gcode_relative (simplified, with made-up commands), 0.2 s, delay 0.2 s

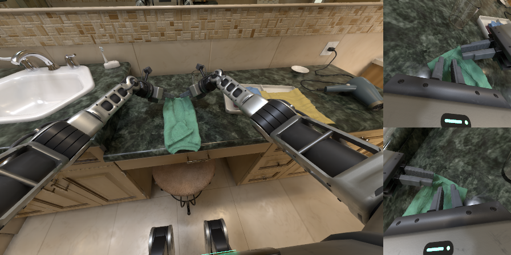R 694 -29 44, 42 69 -59, 73 -64 -22, 18. L 693 42 44, 48 -65 -59, -68 -70 22, 18. Base. Head -6 48. Camera 118 -8 433, 67 -7 -74, -10 -99 0

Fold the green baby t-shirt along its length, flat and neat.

T1 G91 G1 X-1.4 Y-8.2 Z6.7 A-3.2 B0.8 C-3.0 S25.3
T2 G91 G1 X-2.0 Y7.8 Z6.8 A3.2 B1.0 C3.0 S24.7
